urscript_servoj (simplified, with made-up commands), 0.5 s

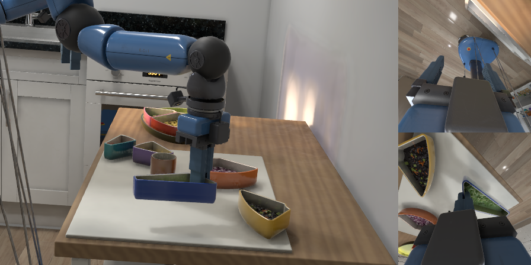R joints 62 21 73 0 -95 4, 312 -644 101, 1 0 -100, -91 -42 -1, 4. L joints 5 -20 130 0 -110 -5, 300 235 156, 0 0 -100, 0 -100 0, 94. Torso joints 845. Base. Camera -207 -1668 505, 43 86 -27, 90 -43 8
right: servoj([1.0760, 0.3739, 1.2807, 0.0063, -1.6519, 0.0670])
right: rq_move(245)
left: servoj([0.0861, -0.3517, 2.2692, -0.0007, -1.9178, -0.0867])
left: rq_move(0)
set_torso([0.845])
set_base([0.000, 0.000, 0.0000])

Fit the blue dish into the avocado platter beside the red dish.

right: servoj([1.0762, 0.3740, 1.3000, 0.0046, -1.6744, 0.0660])
right: rq_move(255)
left: servoj([0.0892, -0.3525, 2.2692, 0.0002, -1.9168, -0.0895])
set_base([0.000, 0.000, 0.0001])
